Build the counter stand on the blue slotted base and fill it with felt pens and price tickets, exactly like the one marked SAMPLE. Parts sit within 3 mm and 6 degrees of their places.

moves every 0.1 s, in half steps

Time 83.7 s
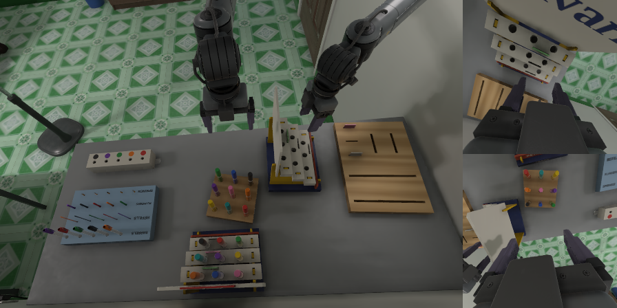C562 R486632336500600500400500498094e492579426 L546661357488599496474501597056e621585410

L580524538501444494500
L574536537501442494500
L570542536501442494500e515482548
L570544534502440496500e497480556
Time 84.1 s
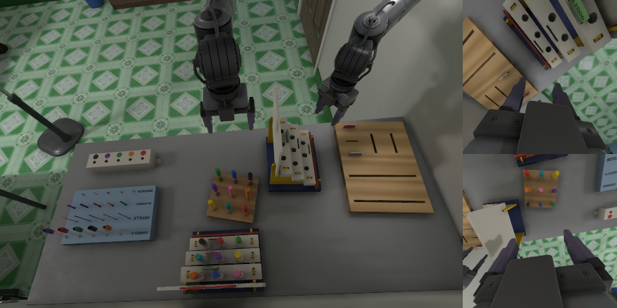C562 R486632336500600500400500498094e492579426 L563670365495600493435502576056e629580420

L569544532504440496500e487480557
L568550524504440496500
L566558522504440498500
L568566522506444499500
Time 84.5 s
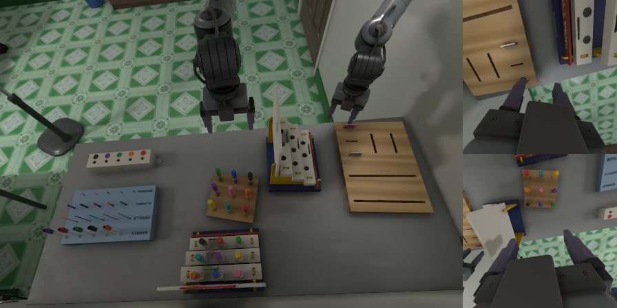C562 R486632336500600500400500498094e492579426 L578682371499600496408501538056e623576432

L568568522506448499500
L562562521506456499500
L554552522504468500500
L541538515502480500500
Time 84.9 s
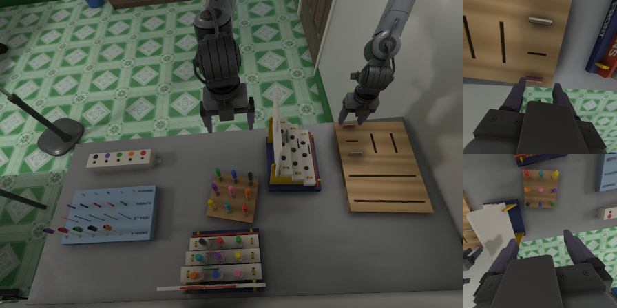C562 R486632336500600500400500498094e492579426 L591695376500600500400500509056e615576435

L527526509502490500500
L512512503500496500500
hold
hold
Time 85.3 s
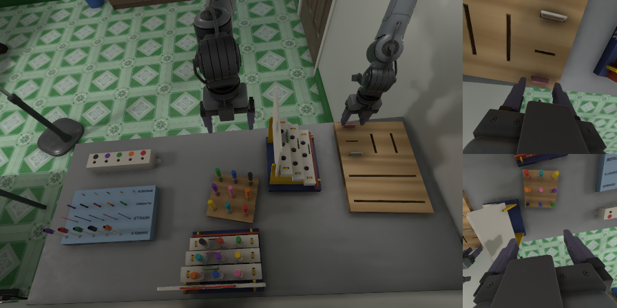C562 R486632336500600500400500498094e492579426 L593697377500600500400500506056e615576435

hold
hold
L500518500
L500534500
L498536498
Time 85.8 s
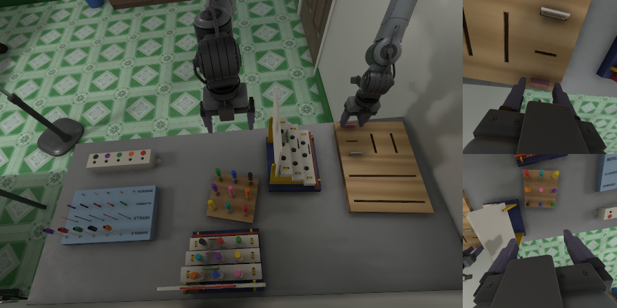C562 R486632336500600500400500498094e492579426 L594701377500600500400500506056e614578432

L498528498500500500460
L500516500500500500460
L500504500500500500460
L500500502500500500460
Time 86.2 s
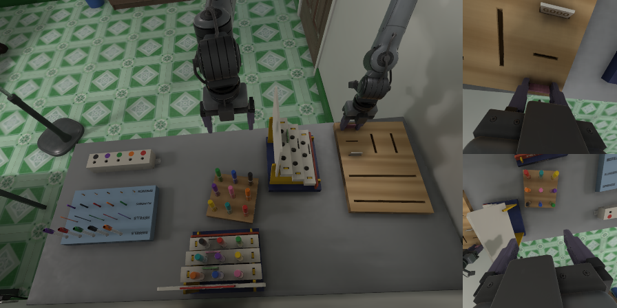C562 R486632336500600500400500498094e492579426 L593705376500600500400500506040e613579429

L500500502500500500460
hold
L500496500
L500482500
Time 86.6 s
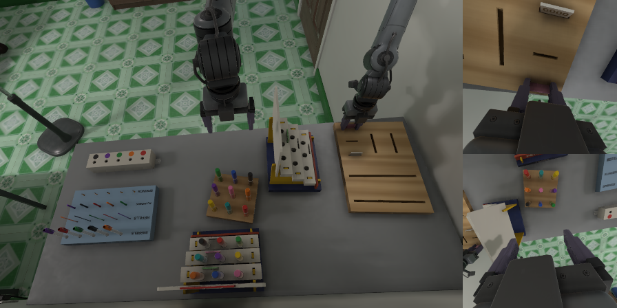C562 R486632336500600500400500498094e492579426 L593704376500600500400500506039e613579430

L500464500
L492452499500506500500
L481444494500514500500
L463436486500528500500
